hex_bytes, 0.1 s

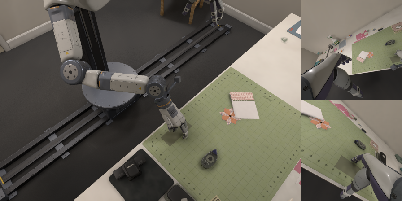R 101 831 418, 1 100 0, 68 -1 -73, 96, tips 15 -12 123, 24 105 124, 7 109 124, -10 40 66, -21 39 60. L 175 468 670, 0 100 0, -89 0 45, 96, tips 15 12 123, 21 -106 124, 4 -106 125, -13 -107 122, -28 -104 102. Base. Camera 846, 0 83 55, 100 0 0

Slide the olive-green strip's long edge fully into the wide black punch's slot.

8017AC7F9800800800000800800800800800800800800800800800800800800800800800800800800800000800800800800800800800800800800800800800800800800800800
